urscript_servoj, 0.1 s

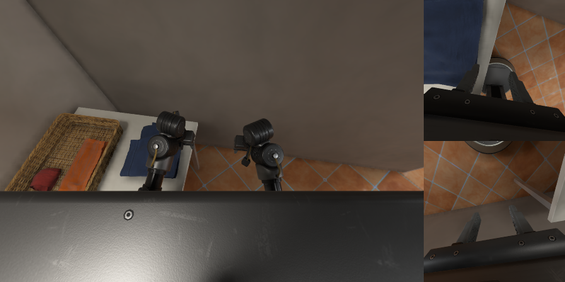R joints -1 -6 -12 117 -14 -112 -150, 396 -139 162, 11 4 -99, 9 99 5, 58. L joints 4 -6 -16 112 -7 -111 -164, 423 119 162, 9 -6 -99, -10 -99 5, 58. Torso joints 942. Base. Head 0 63. Camera 112 -1 818, 46 0 -89, 0 -100 0
servoj([-0.0127, -0.1046, -0.2139, 2.0459, -0.2453, -1.9519, -2.6131]) # right
rq_move(121) # right
servoj([0.0728, -0.0985, -0.2785, 1.9480, -0.1144, -1.9403, -2.8573]) # left
rq_move(120) # left
set_torso([0.942])
set_base([0.000, 0.000, 0.0000])
set_head([-0.0004, 1.0990])

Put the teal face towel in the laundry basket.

servoj([-0.0131, -0.1032, -0.2205, 2.0443, -0.2476, -1.9498, -2.6043]) # right
servoj([0.0701, -0.0983, -0.2764, 1.9523, -0.1141, -1.9409, -2.8598]) # left
set_base([-0.002, 0.000, -0.0048])
set_head([-0.0022, 1.0985])
